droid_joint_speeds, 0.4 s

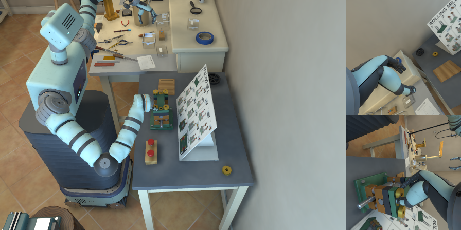R joints 60 49 -41 118 102 -73 -35, 460 -33 164, 48 22 -85, -41 91 1, 11, tips 8 22 104, 15 54 105, 6 37 53. L joints 114 118 -71 123 128 -100 74, 397 393 383, 0 0 -100, -98 -18 0, 48, tips 13 -9 104, 17 -69 106, 4 -70 105. Torso joints 205. Base. Camera 585 -910 1113, -3 66 -75, 100 4 0

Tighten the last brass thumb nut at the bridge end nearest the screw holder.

[0.00, -0.01, 0.00, 0.00, -0.03, 0.01, 0.02, 1.00, 0.003, 0.001, -0.003, 0.000, 0.000, 0.000, 0.000, 0.002, -0.002, 0.00, -0.01, -0.01, -0.01, -0.01, 0.01, -0.01, 0.40, 0.000, 0.000, 0.000, 0.000, 0.000, 0.000, 0.000, 0.000, 0.000, 0.000, 0.000, 0.000, 0.000]
